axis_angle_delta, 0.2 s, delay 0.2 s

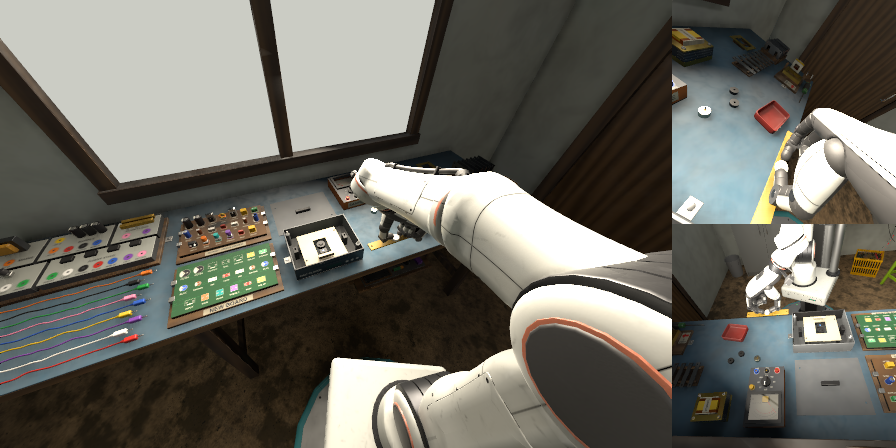R 505 4 66, -1 2 -100, 45 -89 -2, 9, tips 24 42 155, 26 80 158, 9 64 89, -14 60 80, -31 60 72. Base. Head 4 45. Camera 21 162 606, 70 5 -71, 8 -100 0

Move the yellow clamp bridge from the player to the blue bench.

position: 0.1 -1.2 -4.7; rotation: -0.51 -0.43 -0.75 1.3; gripper: 0.0; thumb: 0.1 1.0 -0.4; index: 0.1 -0.9 -0.5; middle: 0.0 -0.1 0.0; ring: 0.0 0.0 0.0; little: 0.1 0.0 0.0
base: 0.0 0.0 0.0
head: 0.1 0.0
